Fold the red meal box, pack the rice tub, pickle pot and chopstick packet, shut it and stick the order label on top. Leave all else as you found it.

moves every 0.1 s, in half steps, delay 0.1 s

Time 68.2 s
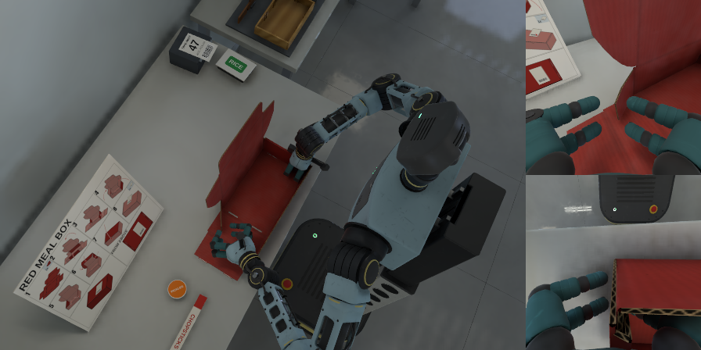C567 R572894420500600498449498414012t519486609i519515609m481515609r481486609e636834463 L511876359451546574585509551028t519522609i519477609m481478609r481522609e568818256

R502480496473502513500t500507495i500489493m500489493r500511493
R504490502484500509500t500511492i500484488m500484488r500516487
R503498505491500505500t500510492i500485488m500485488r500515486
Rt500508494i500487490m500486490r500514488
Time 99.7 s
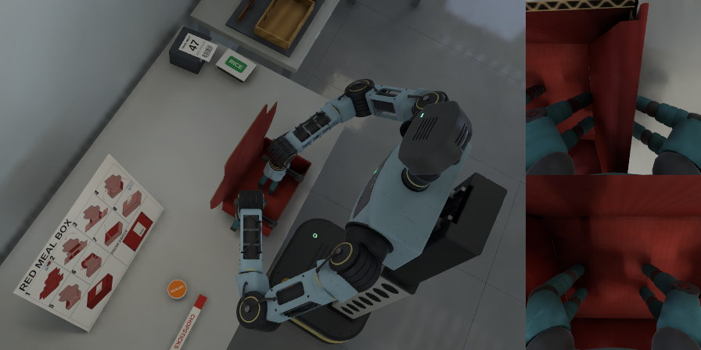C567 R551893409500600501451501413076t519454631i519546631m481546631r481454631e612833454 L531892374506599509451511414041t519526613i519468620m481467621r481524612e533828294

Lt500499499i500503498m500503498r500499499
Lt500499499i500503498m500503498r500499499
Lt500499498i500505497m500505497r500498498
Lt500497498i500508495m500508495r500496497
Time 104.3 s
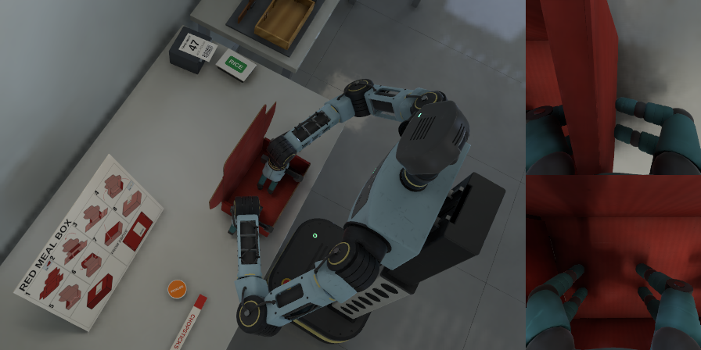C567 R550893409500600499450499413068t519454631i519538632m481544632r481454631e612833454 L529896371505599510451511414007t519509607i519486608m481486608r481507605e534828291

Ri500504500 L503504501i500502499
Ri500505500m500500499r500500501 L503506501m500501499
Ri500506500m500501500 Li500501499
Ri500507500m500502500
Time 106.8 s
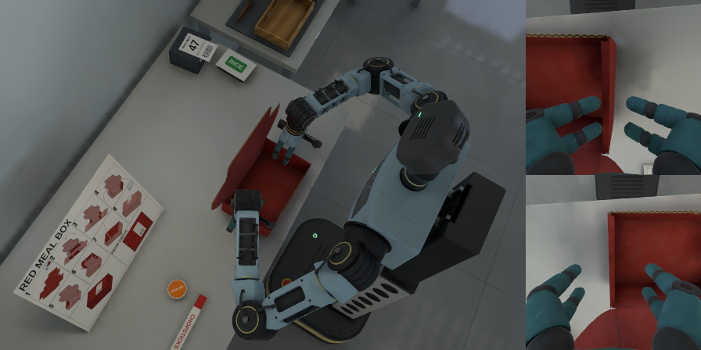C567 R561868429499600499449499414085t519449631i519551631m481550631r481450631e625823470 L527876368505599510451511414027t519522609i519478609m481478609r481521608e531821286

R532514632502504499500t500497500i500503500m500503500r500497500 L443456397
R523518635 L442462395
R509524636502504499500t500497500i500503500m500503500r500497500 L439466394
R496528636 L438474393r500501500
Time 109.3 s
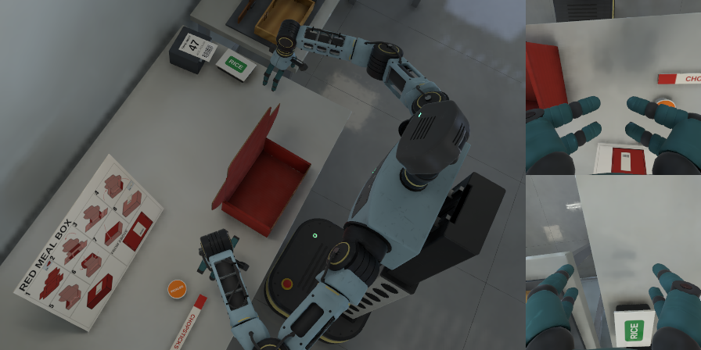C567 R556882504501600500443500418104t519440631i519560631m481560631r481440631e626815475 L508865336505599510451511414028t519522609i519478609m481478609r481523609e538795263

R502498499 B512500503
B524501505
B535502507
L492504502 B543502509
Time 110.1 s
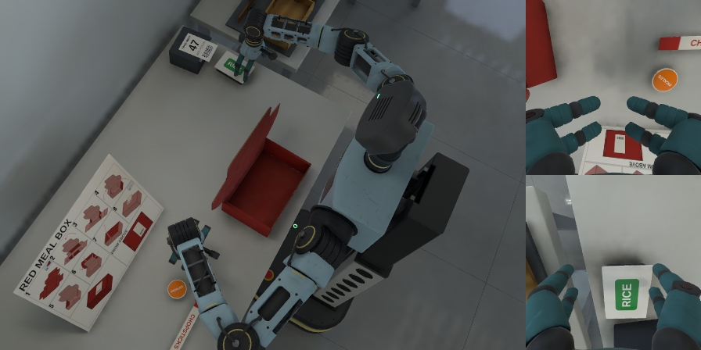C567 R528882513501600500446500416104t519440631i519560631m481560631r481440631e599815487 L486865344505599510454511412028t519522609i519478609m481478609r481523609e519795272

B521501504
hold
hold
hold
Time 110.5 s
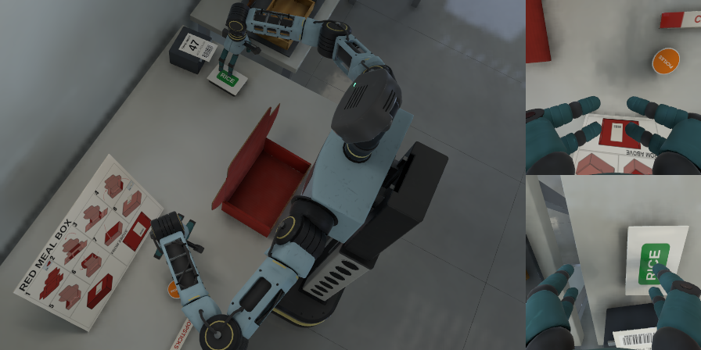C567 R517882516501600500447501415104t519440631i519560631m481560631r481440631e590815491 L478865346505599510455511411028t519522609i519478609m481478609r481523609e512794274

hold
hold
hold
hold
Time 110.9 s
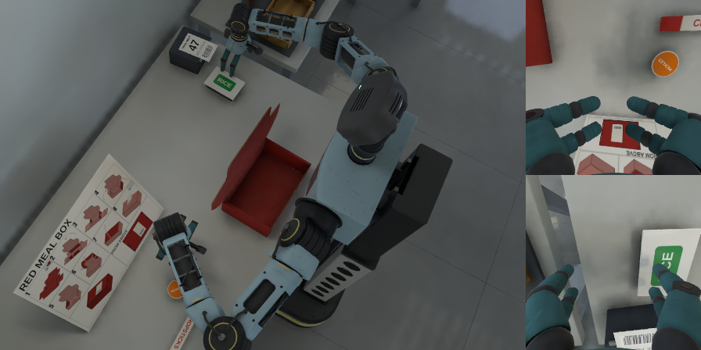C567 R518882516500600500447500415104t519440631i519560631m481560631r481440631e589815491 L479865346505599510455511411028t519522609i519478609m481478609r481523609e512795275

hold
hold
R486498460
R467498423
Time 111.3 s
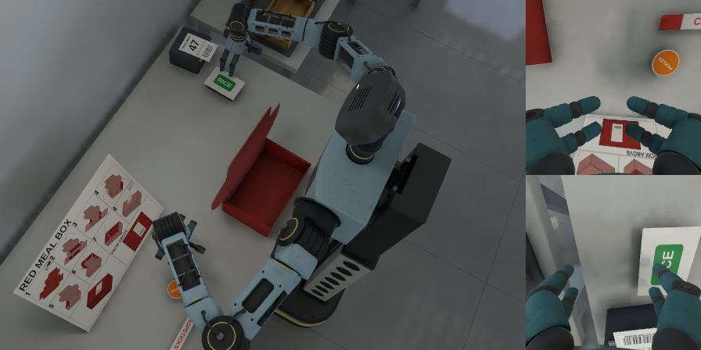C567 R518882516500600500447500415104t519440631i519560631m481560631r481440631e589815491 L479865346505599510455511411028t519522609i519478609m481478609r481523609e512795275

R456498392500498500500
R455496390
R470496419499498503500
R484496456
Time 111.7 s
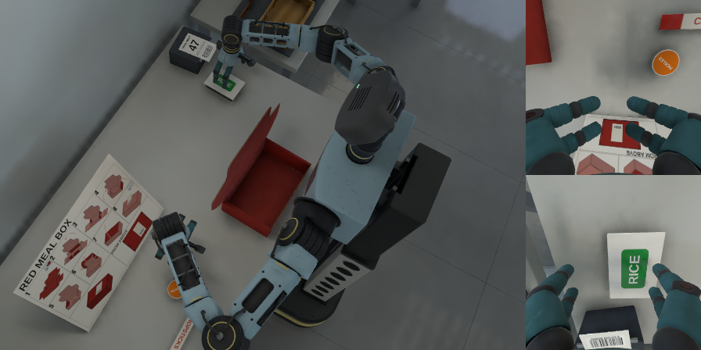C567 R511882502501600501448501415104t519440631i519560631m481560631r481440631e586817489 L478865346505599510455511411028t519522609i519478609m481478609r481523609e512795275

R496498484
hold
hold
hold
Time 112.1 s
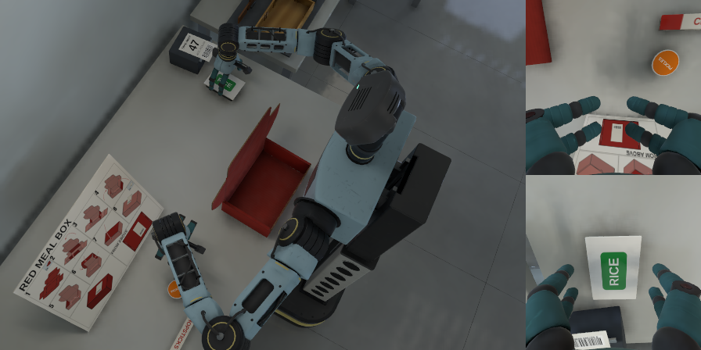C567 R509881496500600500448500414104t519440631i519560631m481560631r481440631e585818488 L479865346505599510455511411028t519522609i519478609m481478609r481523609e512795275

hold
hold
R504498503
hold
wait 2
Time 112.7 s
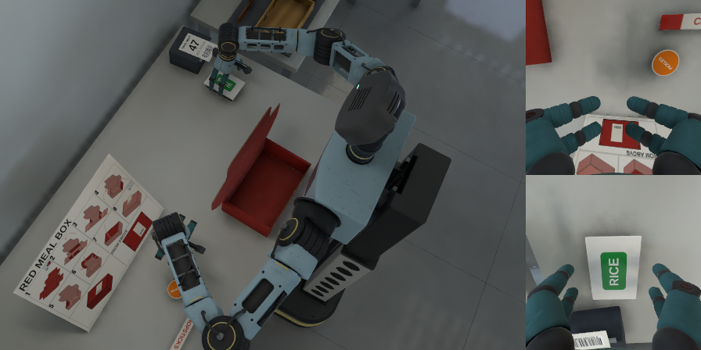C567 R509881496500600500448500414104t519440631i519560631m481560631r481440631e585818488 L479865346505599510455511411028t519522609i519478609m481478609r481523609e512795275

hold
R504514498500498500500
R502530499
R502542499
R502544499500498500500t500501501i500498501m500498501r500502501
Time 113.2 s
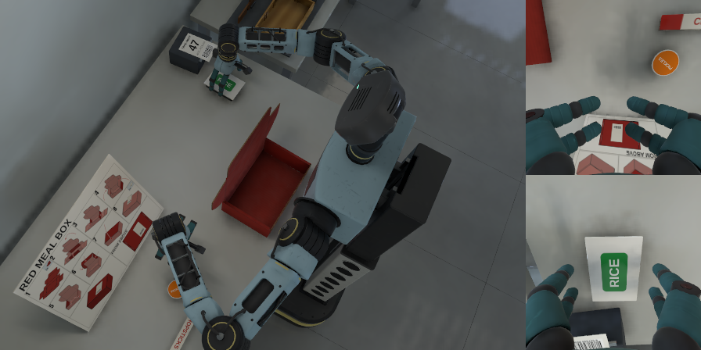C567 R509883496500600500449500414104t519440631i519560631m481560631r481440631e585818487 L479865346505599510455511411028t519522609i519478609m481478609r481523609e512795275

R503540501t500501500i500499500m500499500r500501500
R504534500
R502522499
R502512499
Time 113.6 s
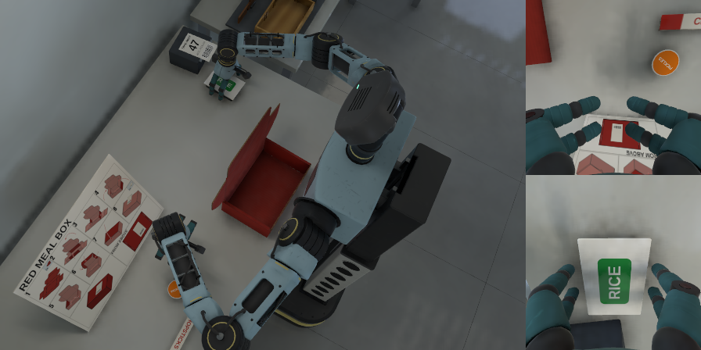C567 R509890496500600500450500414102t519441631i519559631m481559631r481441631e584821485 L479865346505599510455511411028t519522609i519478609m481478609r481523609e512795275

hold
Rt500506500i500494500m500494500r500506500
Rt500512500i500488500m500488500r500512500
Rt500512500i500488500m500488500r500512500
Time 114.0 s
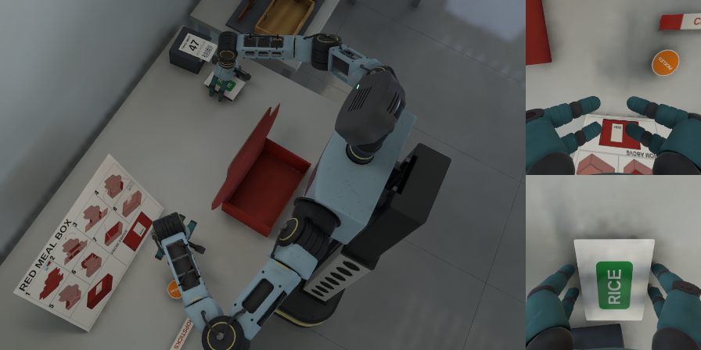C567 R509892496500600500450500414100t519442631i519558631m481558631r481442631e584821485 L479865346505599510455511411028t519522609i519478609m481478609r481523609e512795275

Rt500505500i500497500m500497500r500503500
Rt500503501i500494501m500494501r500506501
Rt500507501i500488501m500488501r500511501
Rt500511500i500482500m500482500r500518500
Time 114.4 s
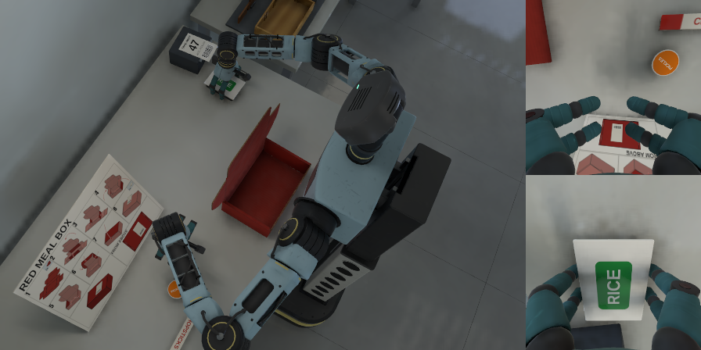C567 R509892496500600500450500414081t519452631i519549632m481549631r481451632e584821485 L479865346505599510455511411028t519522609i519478609m481478609r481523609e512795275

hold
hold
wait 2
R502482499
R502468499
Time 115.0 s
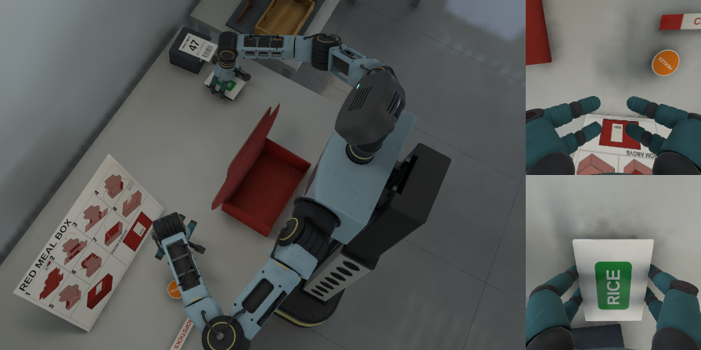C567 R509892496500600500450500414077t519454631i519547632m481546632r481453632e584821485 L479865346505599510455511411028t519522609i519478609m481478609r481523609e512795275

R503456501
R506454499
R523460488
R544470477
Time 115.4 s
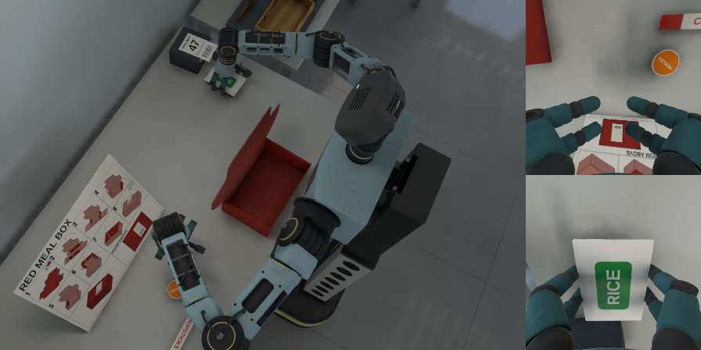C567 R509886496500600500450500414077t519454631i519547632m481547632r481453632e585820486 L479865346505599510455511411028t519522609i519478609m481478609r481523609e512795275

R568482465
R581490461
R564496467
R539498480
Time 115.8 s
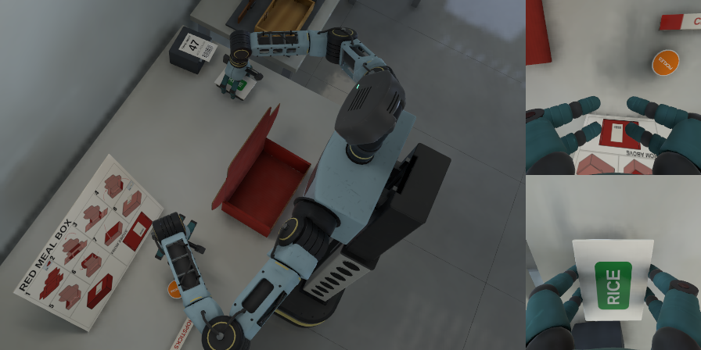C567 R520883491499600501450500414077t519454631i519547632m481547632r481453632e595819490 L479865346505599510455511411028t519522609i519478609m481478609r481523609e512795275

hold
hold
hold
hold
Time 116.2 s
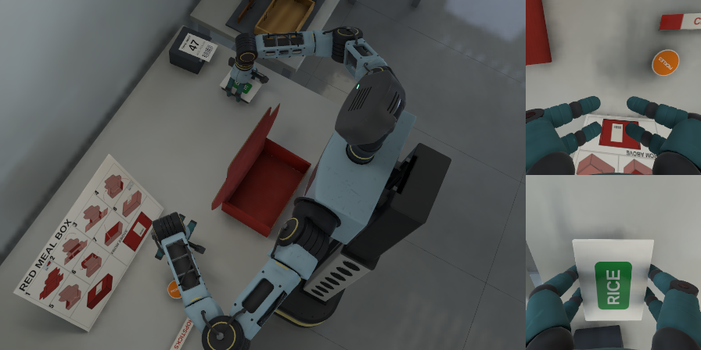C567 R522883489500600500450500414077t519454631i519547632m481547632r481453632e599819491 L478865346505599510455511411028t519522609i519478609m481478609r481523609e512795275

B497500500
B487500500
B472501499
B459501499
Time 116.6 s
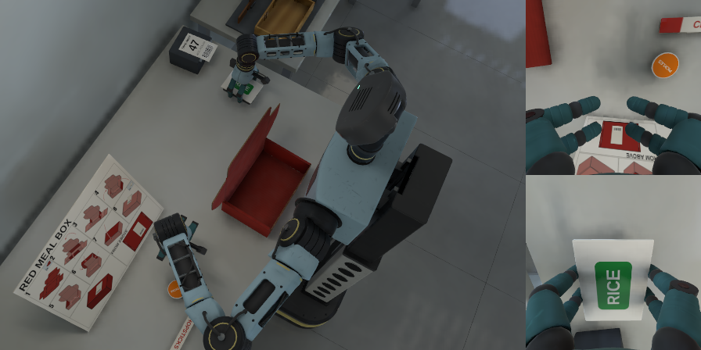C567 R525883488500600500450500414077t519454631i519547632m481547632r481453632e601819490 L481865345506599510455511411028t519522609i519478609m481478609r481523609e514795273

B449502499
B443502499
B440502499
B442501499
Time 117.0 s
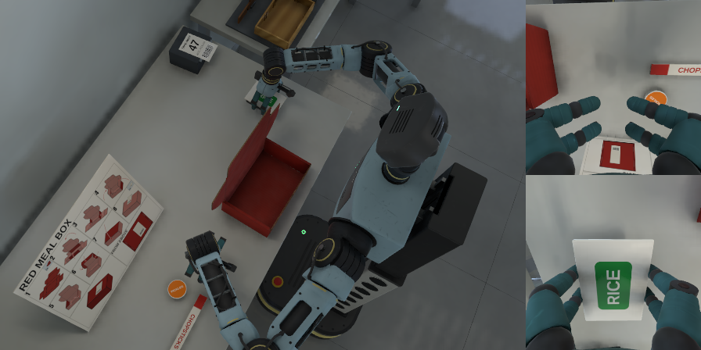C567 R547882476500600500449500414077t519454631i519547632m481547632r481453632e620819480 L502864333505599510455511411028t519522609i519478609m481478609r481523609e533794263

B447501499
B455502499
B466502499
B479501499
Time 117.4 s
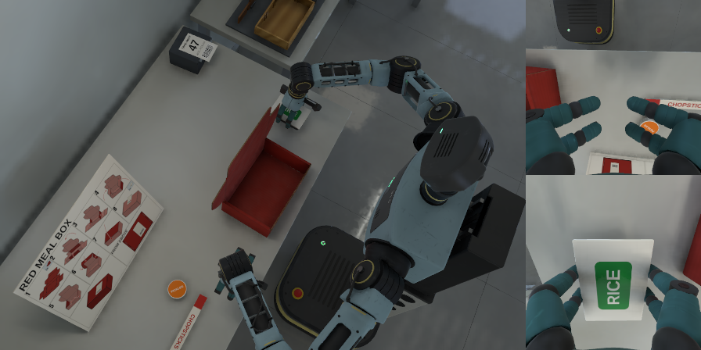C567 R566882465499600500449500414077t519454631i519547632m481547632r481453632e640819468 L521864322505599510455511412028t519522609i519478609m481478609r481523609e552795252

hold
hold
hold
hold
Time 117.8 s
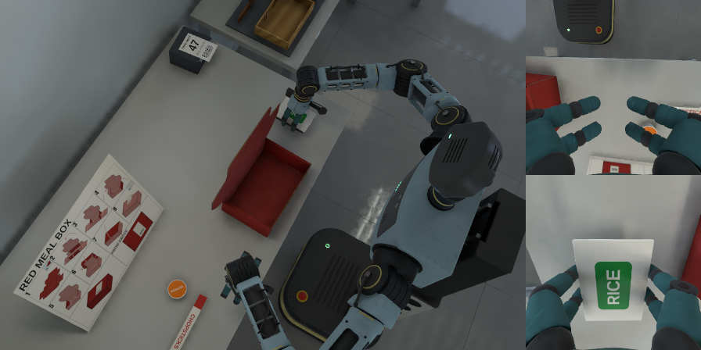C567 R568883464500600500449500414077t519454631i519547632m481547632r481453632e645819465 L523865321505599510455511412028t519522609i519478609m481478609r481523609e557795249

hold
hold
hold
hold
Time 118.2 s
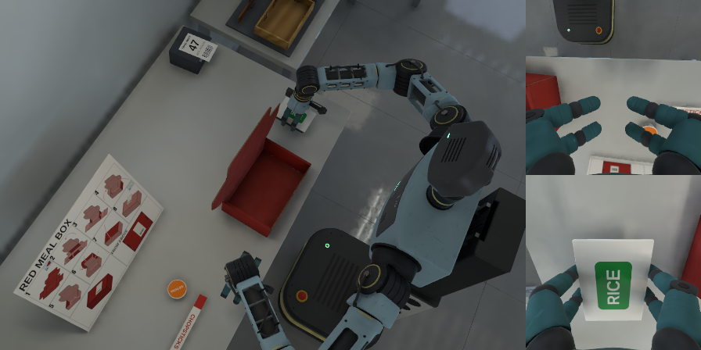C567 R569882464500600500449500414077t519454631i519547632m481547632r481453632e645819465 L524865321505599510455511412028t519522609i519478609m481478609r481523609e557795249

hold
hold
hold
R508470469500478500500
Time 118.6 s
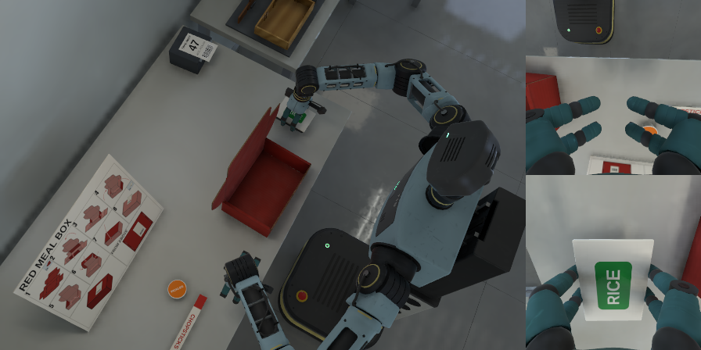C567 R569883464500600500449500414077t519454631i519547632m481547632r481453632e645819465 L523865321505599510455511412028t519522609i519478609m481478609r481523609e557795249

R512446437500454500500
R512430410500434500500
R508430399500426500500
R502436395500422500500
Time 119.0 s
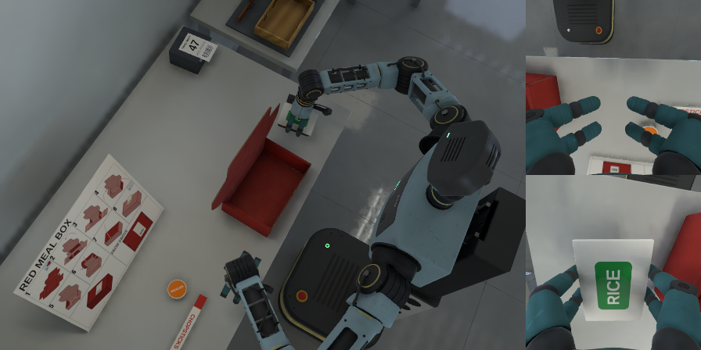C567 R570875454499600500472500404077t519454631i519547632m481547632r481453632e646818466 L524865321505599510455511412028t519522609i519478609m481478609r481523609e557795249

R494442395500420500500
R486452396499420498500
R478460398499420498500
R469472399499420498500
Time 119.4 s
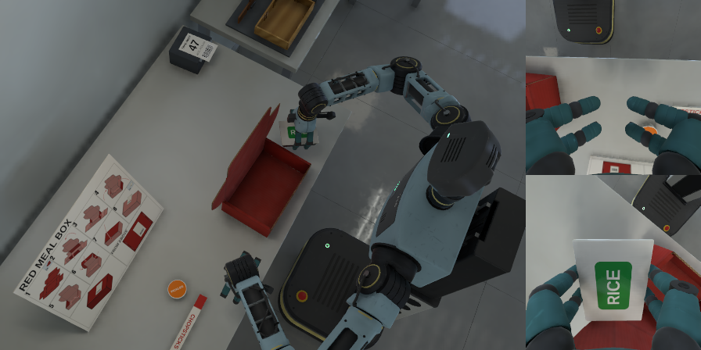C567 R568866437499600500517500401077t519454631i519547632m481547632r481453632e640817465 L523865321505599510455511412028t519522609i519478609m481478609r481523609e557795249

R463482400500420500500
R455492402500420500500
R449500403498422501500
R441512405498422501500
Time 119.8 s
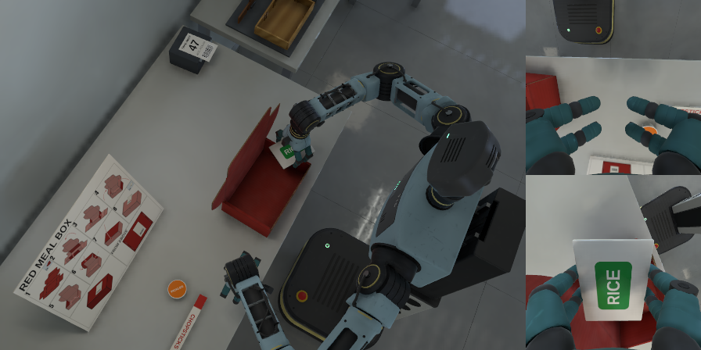C567 R561863420500600500559500420077t519454631i519547632m481547632r481453632e628818460 L523865321505599510455511412028t519522609i519478609m481478609r481523609e557795249

R438520413498426501500
R454516438501448502500
R476508467501472502500
hold
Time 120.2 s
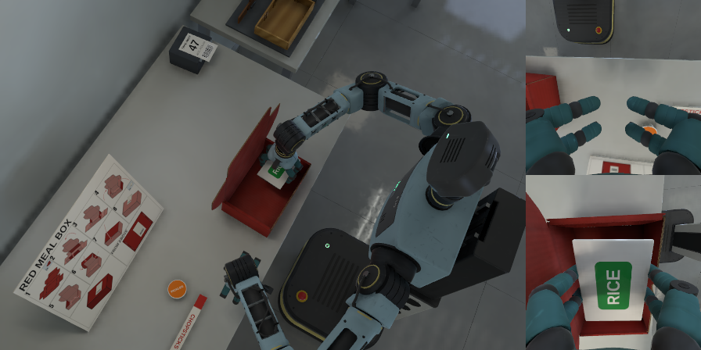C567 R551866407501600501586500448077t519454631i519547632m481547632r481453632e614818450 L523865321505599510455511412028t519522609i519478609m481478609r481523609e557795249

hold
hold
R501498502498500501500
hold
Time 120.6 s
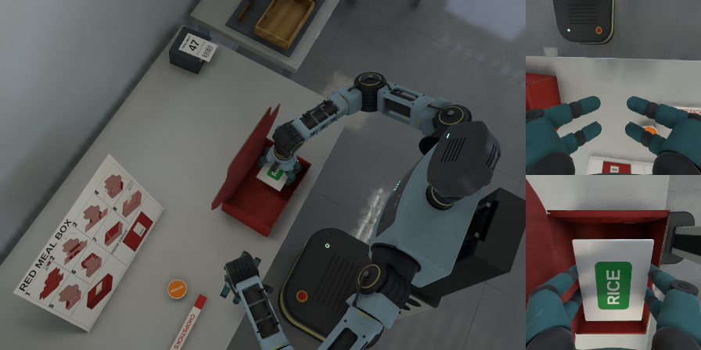C567 R551866407500600501586500449077t519454631i519547632m481547632r481453632e613818450 L524865321505599510455511412028t519522609i519478609m481478609r481523609e557795249

hold
hold
R504498500
R504502498
R501522497
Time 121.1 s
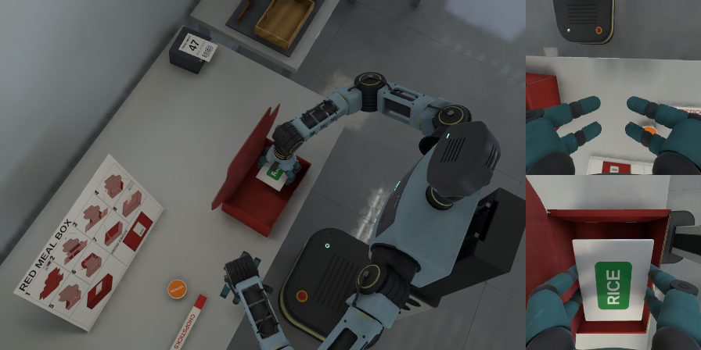C567 R551866407500600500586500449077t519454631i519547632m481547632r481453632e614818450 L523865321505599510455511412028t519522609i519478609m481478609r481523609e557795249

R499544498
R499564498
R500574500
R501576502
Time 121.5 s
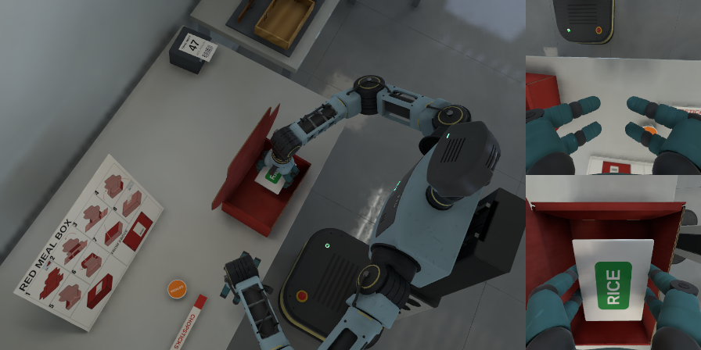C567 R550874406500600500586500449077t519454631i519547632m481547632r481453632e614820449 L523865321505599510455511412028t519522609i519478609m481478609r481523609e557795249

R503574501
R503564501
R504552500
R503538501
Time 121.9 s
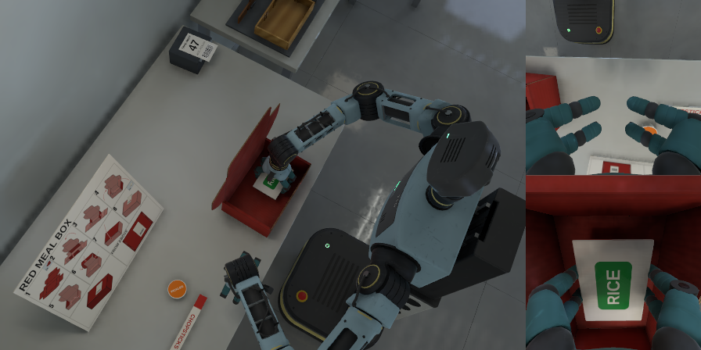C567 R550886406500600500586500449077t519454631i519547632m481547632r481453632e615824446 L523865321505599510455511412028t519522609i519478609m481478609r481523609e557795249

R503528501
R503516501
hold
hold
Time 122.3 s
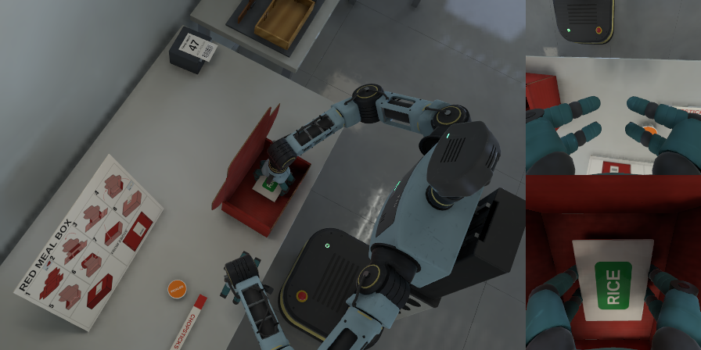C567 R550891406500600500586500449077t519454631i519547632m481547632r481453632e615825445 L523865321505599510455511412028t519522609i519478609m481478609r481523609e557795249

hold
Rt500505500i500493500m500493500r500508500 L477510499498500501500t500503501i500497501m500497501r500502501
Rt500501500i500499500m500500501r500501500 L453522497496500502500t500504502i500496502m500496502r500504502
Rt500498500i500502500m500502500r500498500 L435530496495500503500
R501494502t500499500i500501500m500501500r500499500 L427532495t500503502i500497502m500497502r500503502
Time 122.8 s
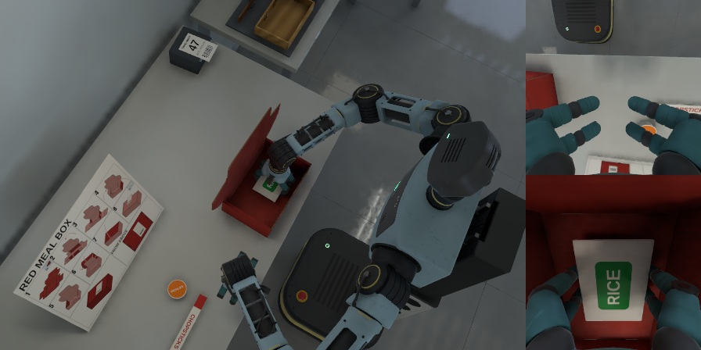C567 R550891406500600500586500449078t519453631i519548631m481548631r481453631e615825445 L520866321505599509454511412032t519524610i519476609m481476610r481524609e556797251

R503474501t500497500i500502500m500501500r500498500 L427534493495500503500i500497502m500497502r500503502
R503452501t500499500i500501500r500499500 L427534495496502505500t500505504i500495504m500495504r500505504
R503426501t500494500i500505500m500504500r500495500 L427534495494502505500t500504503
R503410501t500498500i500502500m500502500r500498500 L426532496t500506504i500493505m500493505r500507505
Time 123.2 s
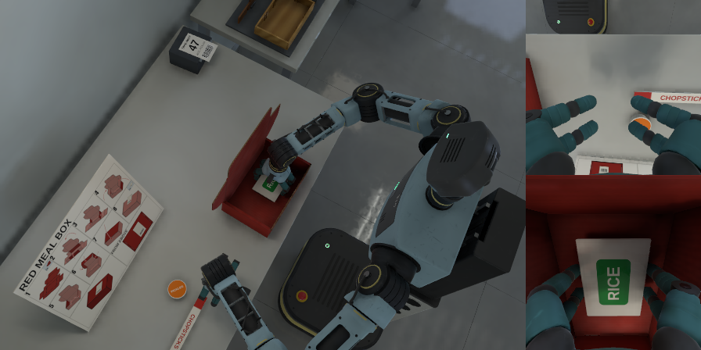C567 R550888406500600500586500449084t519450631i519550631m481550632r481450631e615824446 L508872320504600507454508411039t519528612i519473612m481472612r481528612e552805256

R507402505t500499500i500499500m500500499r500499500 L425532494494500505500t500505504i500494504m500494504r500506504
R515404515t500504500i500496500m500497500r500504500 L425532494494500505500t500507506i500492507m500492507r500508507
R537426544t500504500m500496500 L425534494493500504500t500506505m500494505
R560456572t500504500i500495500m500495500r500505500 L426532496494500505500t500505505i500494507m500494507r500506507
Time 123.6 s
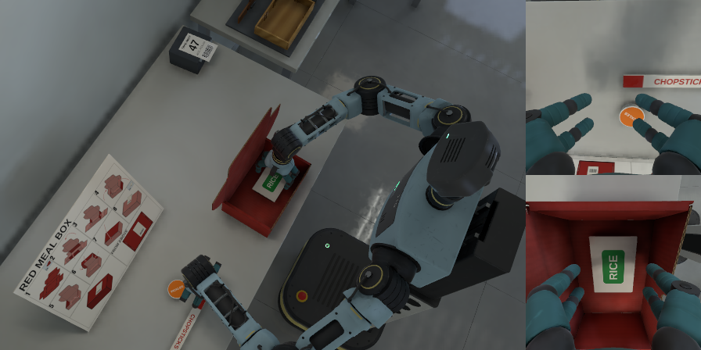C567 R551873407499600500586501449086t519449631i519551631m481551631r481449631e615820450 L495878319503600504454505412053t519535618i519465618m481465618r481535618e548811264

R580478596t500504500 L426532496494500505500t500504506i500495506m500496506r500504506
R590488607i500496500m500497500r500503500 L431530498t500503505i500497505r500503505
R593492609t500507500i500491500m500491500r500509500 L451522496496502505500
R593492609t500505495i500496496m500495496r500504497
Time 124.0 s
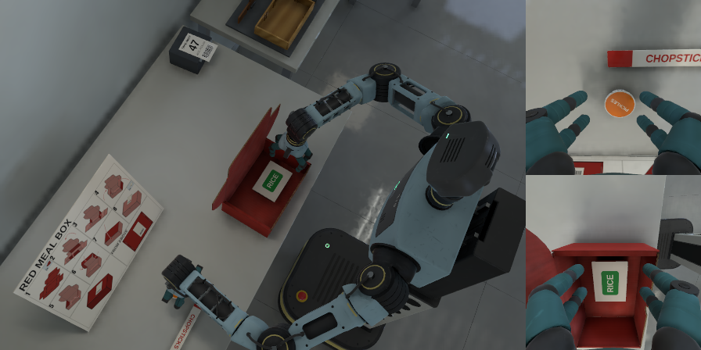C567 R562867420499600500586501449077t519454631i519547631m481546631r481453631e627817460 L482884318501600501453502412066t519541625i519459625m481459625r481541625e544815275

R593494609t500505493i500496494m500496494r500504495 L492502497
R593492609t500502497i500499499m500499499r500502499
R593494609t500504500i500493499m500493499r500508499
R592492607t500505492i500496491m500496491r500504491
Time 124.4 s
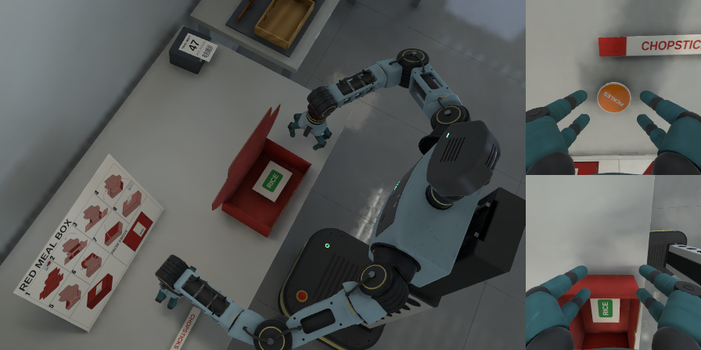C567 R577866438499600500586501449065t519460626i519541627m481541627r481459628e647811469 L479885318500600500453500412067t519542626i519459626m481459626r481542626e542815278

R591492608t500504492i500497491m500497491
R587492601t500502492i500499491m500499491r500500491
R563494573t500503495i500496493m500496493r500503493
Rt500501500i500498500m500499500r500502500
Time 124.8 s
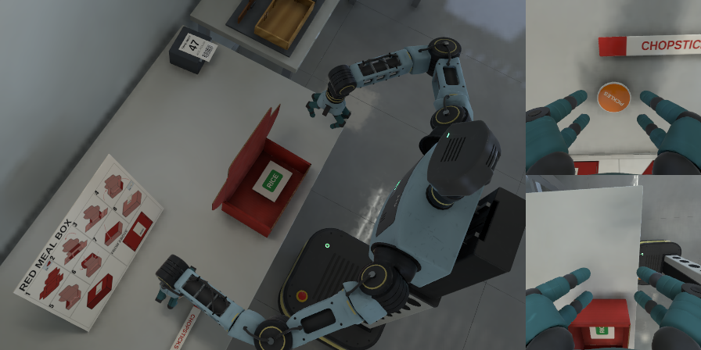C567 R592865456499600500586500449056t519465619i519537620m481536620r481463621e666800472 L479885318500600500453500412067t519542626i519459626m481459626r481542626e542815278

R512498514t500505499i500493499m500494499r500507499
Rt500501500i500498500m500499500r500502500
Rt500504497i500494497m500494497r500506497
Rt500506497i500491496m500491496r500509496
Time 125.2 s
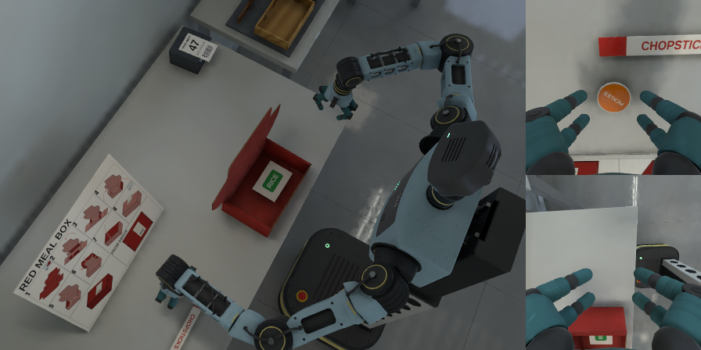C567 R596864461500600500586500449047t519468617i519531618m481532618r481468619e671797472 L478885318500600500453500412067t519542626i519459626m481459626r481542626e542815278

Rt500498500i500503500m500503500r500497499 L504506498
Rt500498500i500504499m500503499r500497499 L505520497
L505532497
Ri500502499 L505538497
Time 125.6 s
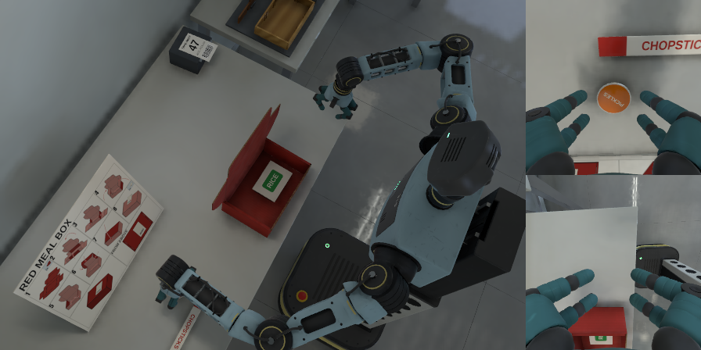C567 R596864461500600500586500449045t519469616i519530617m481530617r481470616e671797472 L479886318500600500453500412067t519542626i519459626m481459626r481542626e543816278

L504536498t500497500i500504500m500504500r500496500
L504532498t500494499i500509499m500509499r500491499
L504524498t500496495i500503495m500503495r500496495
L503518501t500498500i500503500m500503500r500497500
